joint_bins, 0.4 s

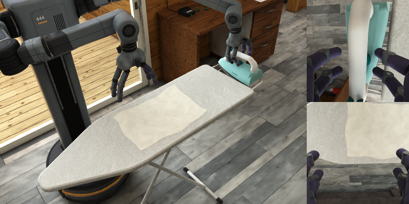R joints 93 10 -82 82 92 -98 -17, 642 107 1147, 0 0 -100, 0 100 0, 151, tips 22 -87 176, 22 87 176, -22 87 176, -22 -87 176. L joints -67 117 18 41 -49 56 -126, 604 815 966, 10 22 -97, 0 -98 -22, 66, tips 22 42 176, 22 -42 176, -22 -42 176, -22 42 176. Torso joints 717. Camera 1505 -376 1865, -65 42 -63, 60 80 -8

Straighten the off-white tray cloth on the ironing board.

128 128 128 128 128 128 128 255 128 128 128 128 128 128 128 128 128 128 128 128 129 130 121 128 135 127 126 111 128 128 128 128 128 128 128 128 128 128 128 128 128
